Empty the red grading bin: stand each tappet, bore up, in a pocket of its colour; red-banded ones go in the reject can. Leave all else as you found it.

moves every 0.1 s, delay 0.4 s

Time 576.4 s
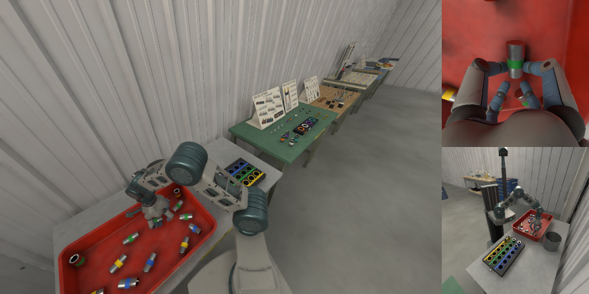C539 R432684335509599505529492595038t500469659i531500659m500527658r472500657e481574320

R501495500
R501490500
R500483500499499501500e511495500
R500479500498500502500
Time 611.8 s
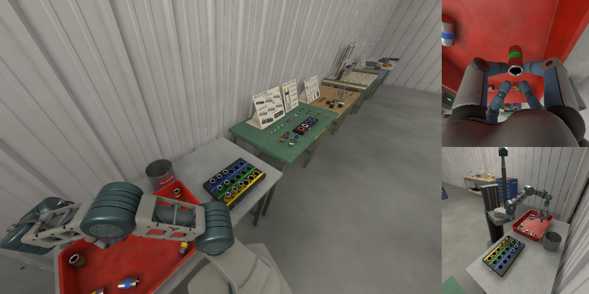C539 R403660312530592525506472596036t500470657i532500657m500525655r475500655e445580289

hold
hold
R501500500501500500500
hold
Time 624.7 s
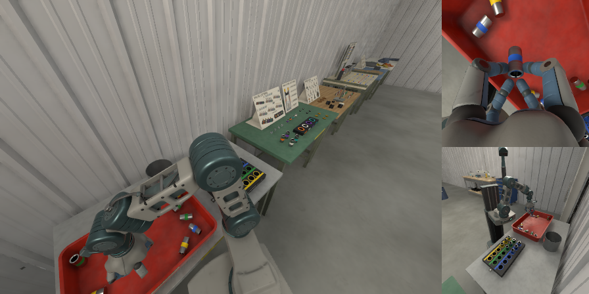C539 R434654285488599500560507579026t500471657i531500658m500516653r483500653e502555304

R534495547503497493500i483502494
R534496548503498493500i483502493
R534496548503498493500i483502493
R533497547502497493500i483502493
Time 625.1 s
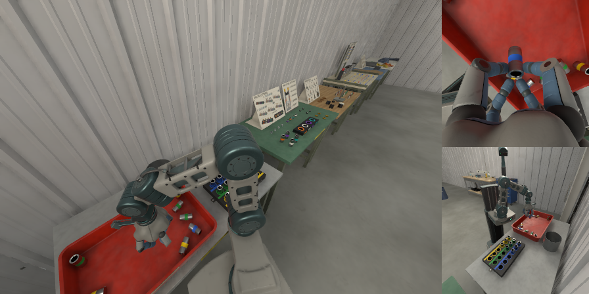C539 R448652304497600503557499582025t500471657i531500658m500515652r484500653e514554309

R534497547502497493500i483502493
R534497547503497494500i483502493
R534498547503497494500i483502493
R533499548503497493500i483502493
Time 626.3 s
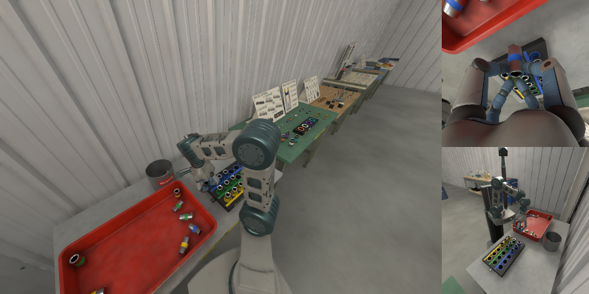C539 R491649364523596513543478588025t500471657i531500658m500515652r484500653e525554317

R533503548503497493500i483503493
R533504548503497493500i483503493
R531506546502497493500i483503493
R525511538502498494500i483503493
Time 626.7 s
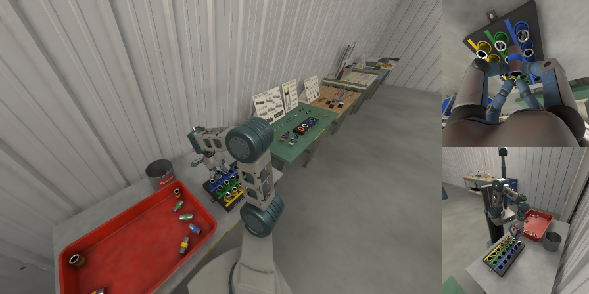C539 R505649384532593516537472589025t500471657i531500658m500515652r484500653e522557325

R519516528502498496500i483503493
R510521516i483503493
R503524507i483503493
R499520502i483503493
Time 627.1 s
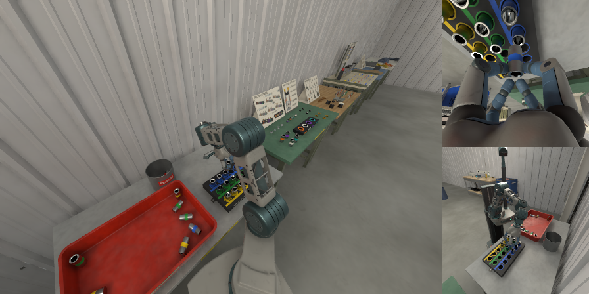C539 R519651403540590519530468590026t500470658i531500658m500515652r484500653e519562336

R499513500501500500500i483503493
R499506500i483503493
Ri483503493
Ri483503493
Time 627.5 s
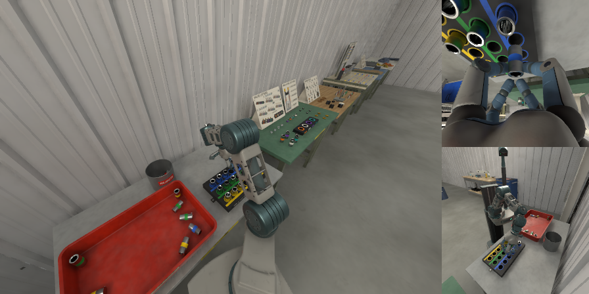C539 R524659411543588521528465590026t500470658i531500658m500515652r484500653e518567343

Ri483503493
Ri483503493
R500501499500500499500i483503493
R500505499500500498500i483503493
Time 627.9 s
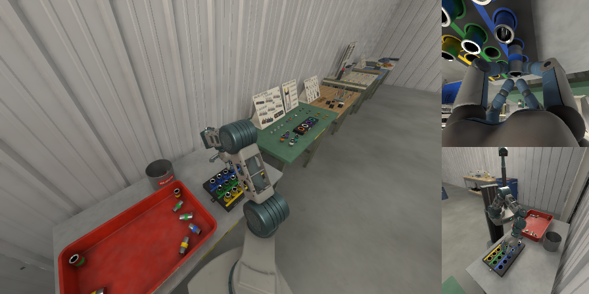C539 R524663411543588521528465589026t500470658i531500658m500515652r484500653e517568344

R499508499i483503493
R499509500500500499500i483503493
R499510500i483503493
R500511500i483503493
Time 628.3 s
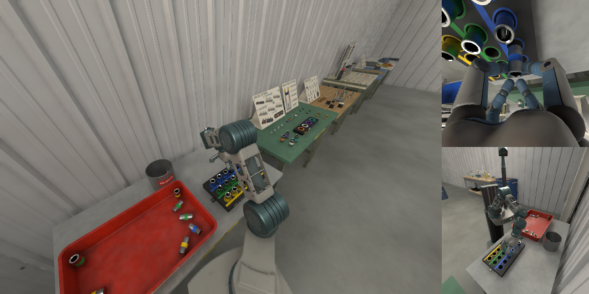C539 R524664411544587521528464589026t500470658i531500658m500515652r484500653e517568344

R500512499t500505498i491502497
R501511499t500501500i501500500
R500507500t500498500i502500500m500502500r498500500
R500503500t500496500i503500500m500505501r495500501
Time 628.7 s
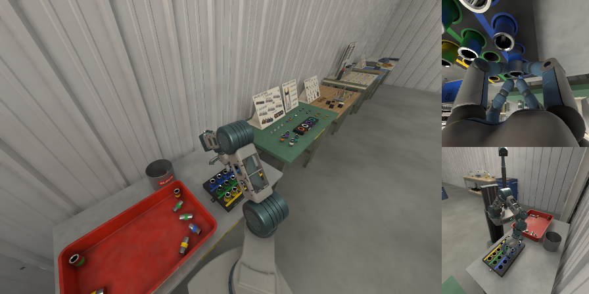C539 R524668411545587521527464589026t500470658i531500658m500515652r484500653e515570346

Rt500493499i506500499m500513502r488500502
Rt500493500m500515504r486500504
Rt500497500i502500499m500514504r487500503
R500499500t500501500m500509503r491500502
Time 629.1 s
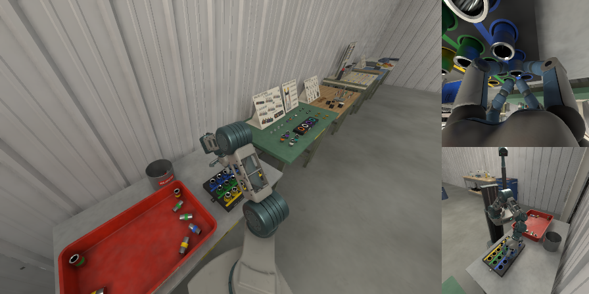C539 R524672411545587521527464589029t500468658i534500659m500516652r483500653e514572347

R499494499i498500500m500506502
R497487498r497500501
R489479492499499501500r498500501
R480474485498499503500t500499500i501500500m500503500r497500501
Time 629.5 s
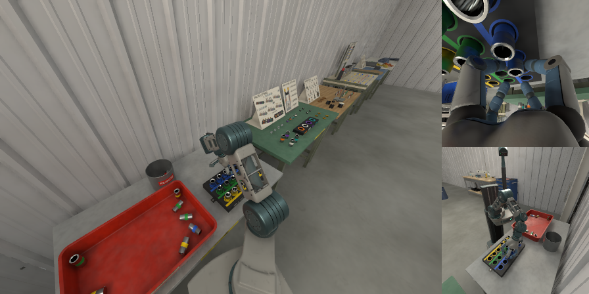C539 R524672411545587521527464589051t500462658i538500658m500531656r469500656e514572347

R470474477498499504500
R462477472498499505500
R457481468497499506500
R455484467496498506500
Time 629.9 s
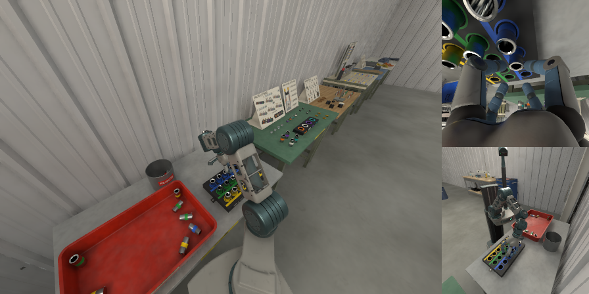C539 R521666409544587521527465590053t500464657i537500658m500535657r465500657e515569345

R455486466496498506500e498493482
R455488466496499506500
R455489465497499507500
R454491465497498507500
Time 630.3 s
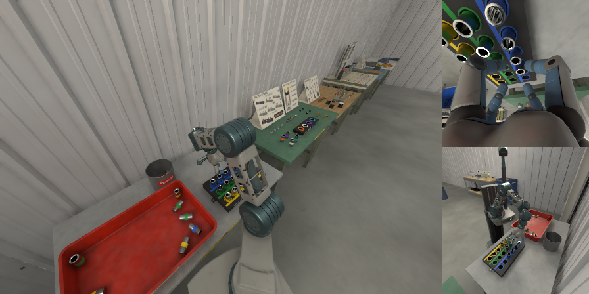C539 R505657397537591519527470591056t500463657i538500658m500538657r463500658e514563335

R454492465496498507500
R454493466496498506500
R453493466497498506500
R453494465497498507500
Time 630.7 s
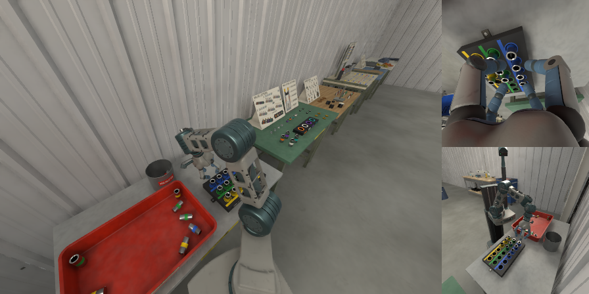C539 R486652382528595516528476593056t500463657i538500658m500538657r463500658e512560328

R454495465497499507500
R454497466497499507500
R453498466497498507500
R454499466497498507500
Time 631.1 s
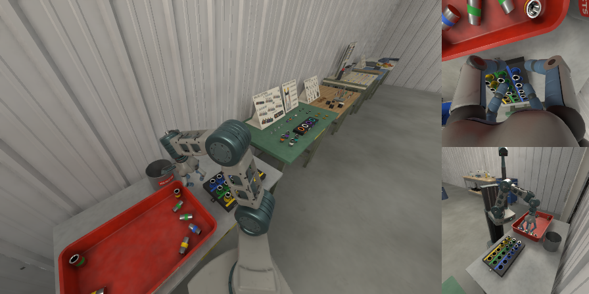C539 R467649368519597513526482595056t500463657i538500658m500538657r463500658e509558323

R454500466497498507500
R453501465497498507500
R453502465497498507500e481507495
R454503466497498507500
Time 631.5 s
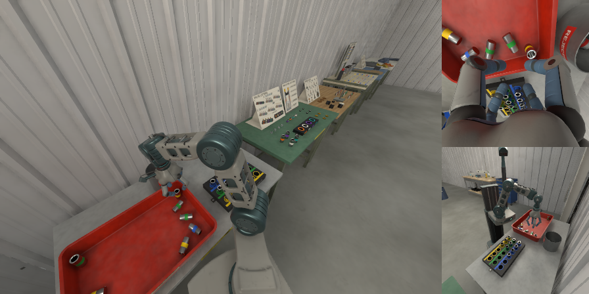C539 R448648353510599510526488596056t500463657i538500658m500538657r463500658e504558320

R455504466497498507500
R453505466497498508500
R453506466498498508500
R454507467498498508500
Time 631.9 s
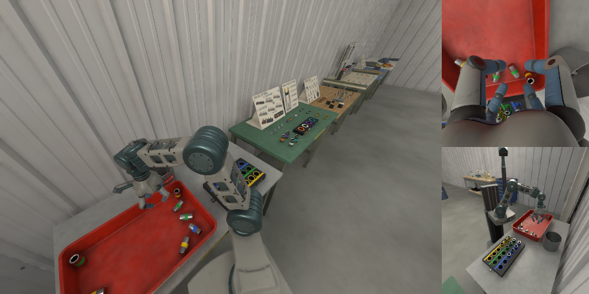C539 R428648338501600506524494597056t500463657i538500658m500538657r463500658e495560317

R455508466498498507500
R455509466498498507500
R454511466498498508500
R454513466498498508500
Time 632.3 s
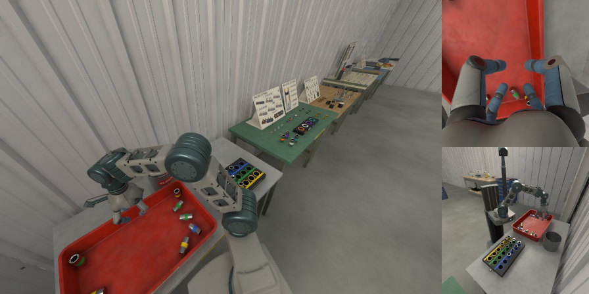C539 R409650323491600503521499598056t500463657i538500658m500538657r463500658e485563314

R455514467498498507500e472520488
R456516468498498507500e473522488
R461517471498498507500e473517487
R466516475499498507500e478516488
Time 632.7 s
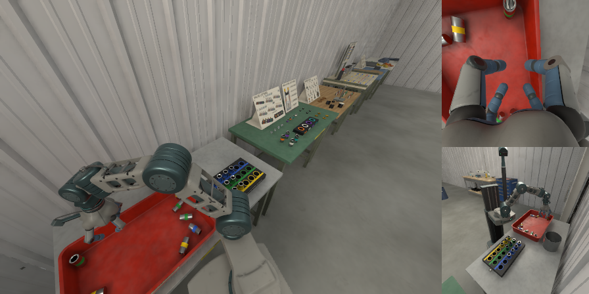C539 R390654309482598499518504598056t500463657i538500658m500538657r463500658e472567309

R476513482499499505500e484511491
R486509491e490508495
R494505497
hold
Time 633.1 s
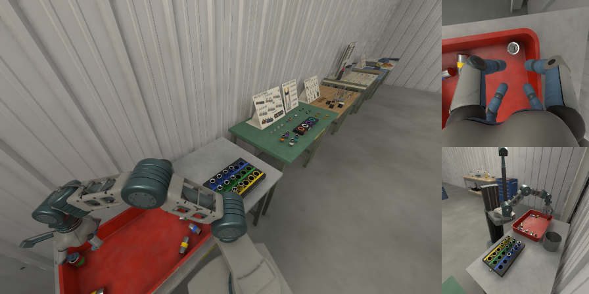C539 R373661296473596496515508599056t500463657i538500658m500538657r463500658e460575303

R500500500500500501500
hold
hold
R500504501
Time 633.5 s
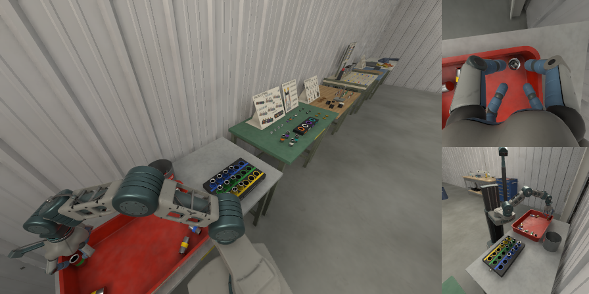C539 R367664292471595495514509599056t500463657i538500658m500538657r463500658e455579301

R500510501
R500519502
R500524502500500501500
R500524502
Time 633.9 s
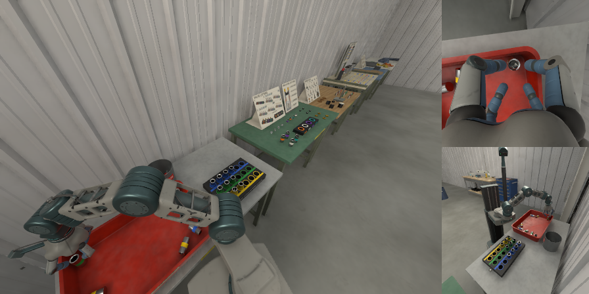C539 R367664292470595495514510599056t500463657i538500658m500538657r463500658e455579301

R500521501t500506500i494500500m500495500r506500500
R500515501t500512500i488500500m500489500r512500500
R500509501t500512500i488500500m500489500r512500500
Rt500499500i500500499m500490500r505500500
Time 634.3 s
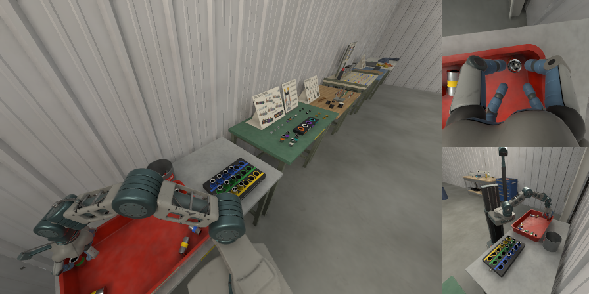C539 R367672292470595495514510599056t500463657i538500658m500538657r463500658e453582301

Ri501500499m500495500r504500500
Rt500506498i493500498m500499499r503500499
R500501500t500511498i487500497m500496498r508500497
Rt500514496i482500494m500491495r512500494
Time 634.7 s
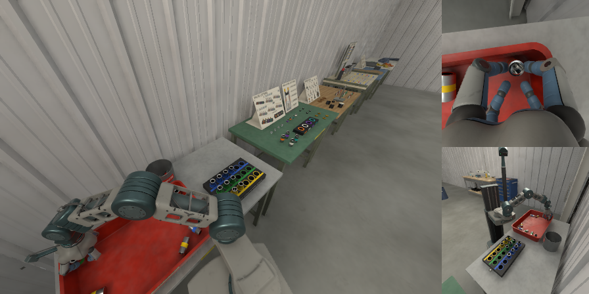C539 R367677292469595495514510599040t500470659i533500659m500528657r473500658e452584301

Rt500513495i481500493m500490495r511500494
R500497501r507500496
R500493501m500497499r503500499
R500485500t500511496
